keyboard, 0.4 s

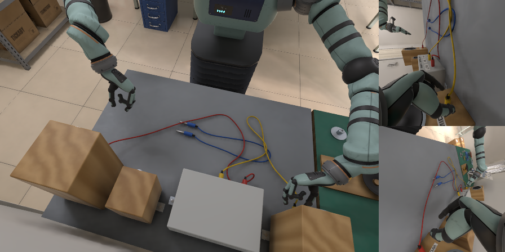R -189 497 360, -29 88 -37, 95 21 -24, 16, tips 12 19 104, 13 58 105, 5 37 62. L 311 587 104, -18 71 -68, 97 0 -25, 24, tips 13 -14 105, 13 -65 105, 6 -36 61. Base. Camera 635, 2 86 51, 100 -3 0

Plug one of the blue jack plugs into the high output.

R> d62 f13 s8 i9 e19 j9 x8 thumb 1 6 -1 index 1 -7 -1 L> d13 r57 w47 z2 thumb 0 -2 0 index 0 3 1
